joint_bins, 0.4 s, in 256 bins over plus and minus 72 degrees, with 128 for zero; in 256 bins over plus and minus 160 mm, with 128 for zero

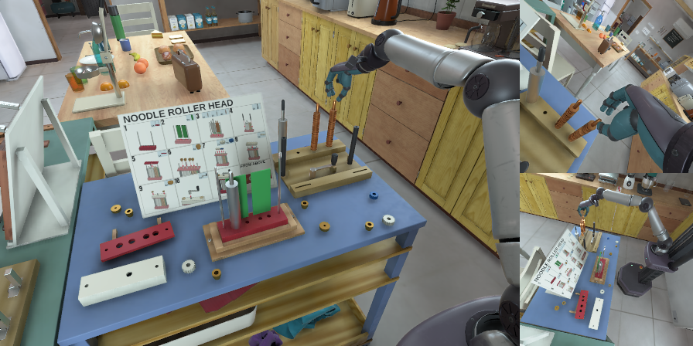R joints 21 53 17 41 13 46 -36, 809 -105 227, 17 5 -98, 95 25 18, 20, tips 15 29 124, 24 64 125, 6 64 125, -10 40 66, -21 39 59. Torso joints 606. Base. Camera -2 435 645, 75 -25 -61, -34 -94 -3

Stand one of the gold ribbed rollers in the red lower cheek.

129 129 129 133 129 123 126 14 128 131 128 128 125 128 128 124 128 128 128 128 128 128 128 128 128 128 128
